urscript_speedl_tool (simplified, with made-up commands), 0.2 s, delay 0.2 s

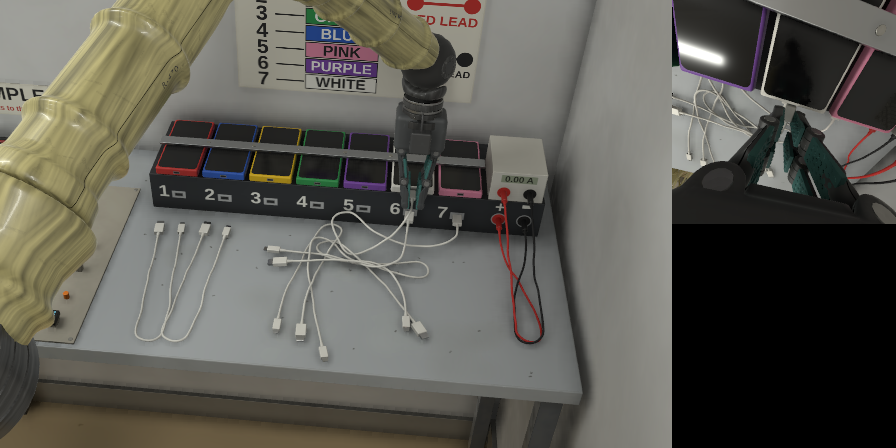R 155 874 1129, -2 98 -17, 100 1 -8, 11. Base. Camera 974, 2 64 77, 100 -3 0

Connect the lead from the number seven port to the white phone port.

speedl(in_tool([-0.023, -0.002, 0.004, 0.00, 0.00, 0.00]), a=5)
rq_move(255)
set_base([0.000, 0.000, 0.00])
